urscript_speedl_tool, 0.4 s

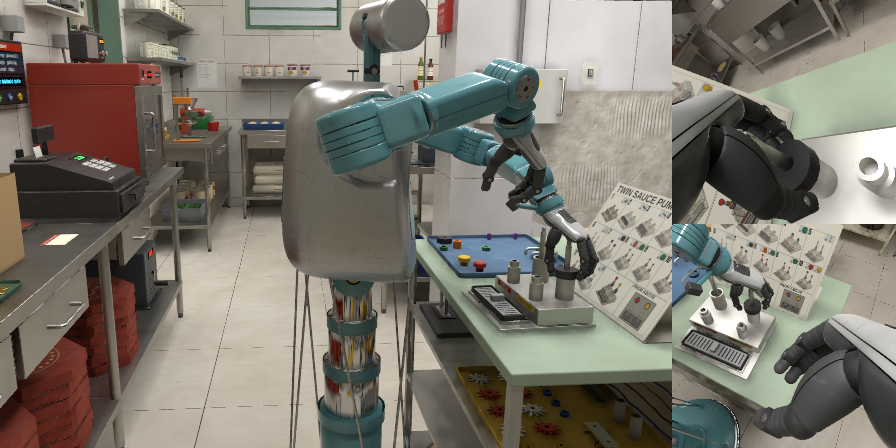R 302 194 1094, -35 83 43, 93 33 13, 40, tips 15 19 125, 21 74 125, 4 74 125. L 517 414 1299, 0 100 -1, -68 1 73, 55, tips 15 -11 125, 24 -82 125, 6 -81 125. Base. Camera 529, 0 23 97, 100 0 0

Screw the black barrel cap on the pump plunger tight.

speedl(in_tool([0.000, 0.000, 0.000, 0.00, 0.00, 0.00]), a=5) # right
rq_move(148) # right
set_thumb([0.000, 0.000, 0.000]) # right
set_index([0.000, 0.000, 0.000]) # right
set_middle([0.000, 0.000, 0.000]) # right
speedl(in_tool([-0.002, -0.003, 0.001, 0.02, 0.00, -2.00]), a=5) # left
rq_move(112) # left
set_thumb([0.000, -0.004, 0.000]) # left
set_index([0.000, 0.003, 0.000]) # left
set_middle([0.003, 0.003, 0.000]) # left
set_base([0.000, 0.000, 0.000])
